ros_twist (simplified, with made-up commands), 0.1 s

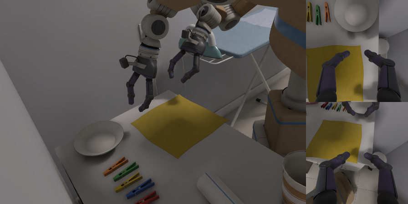R 435 71 1029, 45 61 -65, 81 -59 1, 36, tips 0 -26 146, 0 26 146. L 552 220 1022, 31 32 -90, 74 -67 1, 36, tips 0 27 146, 0 -26 147. Camera 342 819 1452, 21 -80 -56, -98 -16 -13

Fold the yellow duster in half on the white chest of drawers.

right_twist: {linear: {x: 0.015, y: 0.008, z: -0.029}, angular: {x: 0.08, y: -0.05, z: -0.38}}
right_gripper: {position: 0.036}
right_thumb: {thumb_x: 0.000, thumb_y: 0.000, thumb_z: 0.000}
right_index: {index_x: 0.000, index_y: 0.000, index_z: 0.000}
left_twist: {linear: {x: 0.008, y: -0.014, z: -0.013}, angular: {x: 0.09, y: -0.03, z: 0.07}}
left_gripper: {position: 0.037}
left_thumb: {thumb_x: 0.000, thumb_y: 0.000, thumb_z: 0.000}
left_index: {index_x: 0.000, index_y: 0.000, index_z: 0.000}
